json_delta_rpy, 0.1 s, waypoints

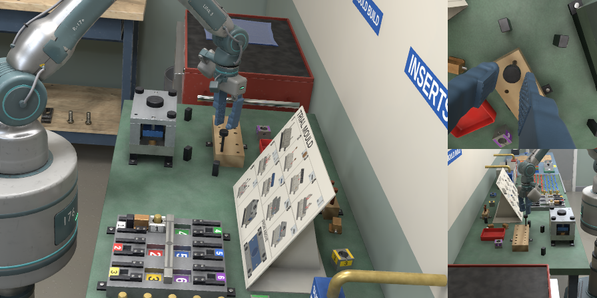R 456 413 133, 0 0 -100, -84 54 0, 31. Base. Camera 658 -1260 967, -10 87 -48, 98 17 11

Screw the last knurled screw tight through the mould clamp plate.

{"arm": {"position": {"x": 2.3, "y": -1.6, "z": -28.0}, "rotation": {"roll": 0.1, "pitch": 0.0, "yaw": -1.0}}}
